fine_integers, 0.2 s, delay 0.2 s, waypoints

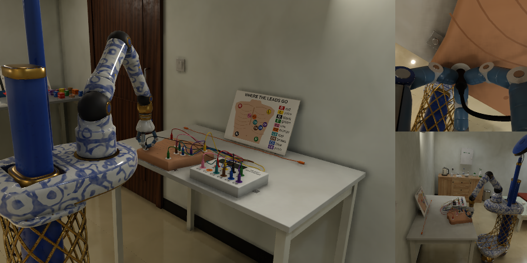R 457 228 54, 1 0 -100, 12 -99 0, 7, tips 0 -13 132, 11 6 132, -9 5 131. Base. Camera -544 -1069 614, 70 66 -28, 69 -72 3
45704,22805,5409,-31342,-1810,-191,742,0,-1260,13191,1077,648,13192,-860,505,13093,0,0,0

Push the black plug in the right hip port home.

45701,22734,5075,-31357,-1803,-132,996,0,-1328,13189,1227,753,13197,-1009,608,13097,-44,-4,0
